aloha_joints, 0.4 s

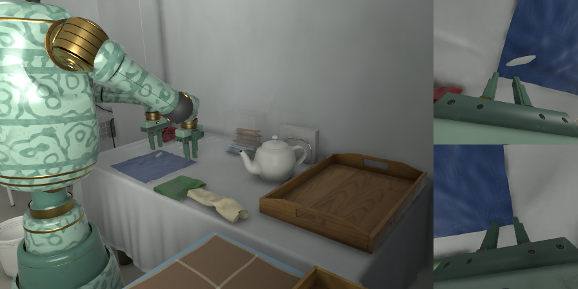R joints 57 10 -67 63 81 -101 -14, 518 -78 27, 0 0 -100, 100 4 0, 31. L joints 57 22 -69 70 84 -98 -14, 520 149 28, 1 -1 -100, -100 -3 -1, 31. Torso joints 347. Base. Camera -338 -1048 495, 68 66 -31, 68 -73 -5
[0.998, 0.376, -1.201, 1.224, 1.469, -1.704, -0.250, 0.28, 0.992, 0.179, -1.169, 1.100, 1.407, -1.760, -0.247, 0.28, 0.347, 0.000, 0.000, 0.000]

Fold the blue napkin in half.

[0.981, 0.357, -1.206, 1.190, 1.441, -1.668, -0.295, 0.28, 0.976, 0.166, -1.172, 1.067, 1.378, -1.721, -0.238, 0.28, 0.347, 0.000, 0.000, 0.000]
